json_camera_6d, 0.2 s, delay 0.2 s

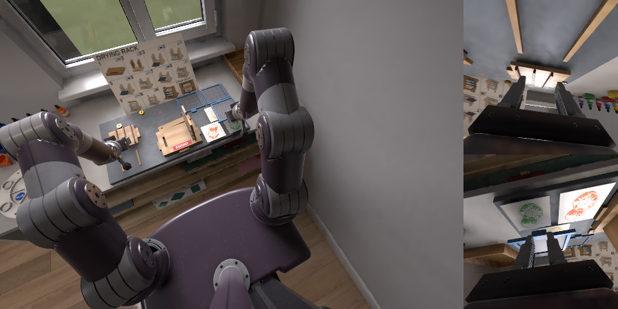R 2 -181 860, -25 -7 97, -90 39 -20, 27. L -508 -52 831, -31 -24 92, -90 38 -20, 59. Base. Camera 781, 0 -47 -89
{"right": {"position": [0.002, -0.181, 0.860], "rotation": [0.361, 0.918, 0.162, -0.899, 0.389, -0.201], "gripper": 0.027}, "left": {"position": [-0.508, -0.052, 0.831], "rotation": [0.305, 0.893, 0.332, -0.901, 0.383, -0.203], "gripper": 0.059}, "base": [0.000, 0.000, 0.000]}

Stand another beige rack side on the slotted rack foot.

{"right": {"position": [0.002, -0.181, 0.860], "rotation": [0.360, 0.918, 0.163, -0.899, 0.389, -0.202], "gripper": 0.000}, "left": {"position": [-0.518, -0.058, 0.852], "rotation": [0.303, 0.893, 0.331, -0.901, 0.382, -0.205], "gripper": 0.059}, "base": [0.000, 0.000, 0.000]}
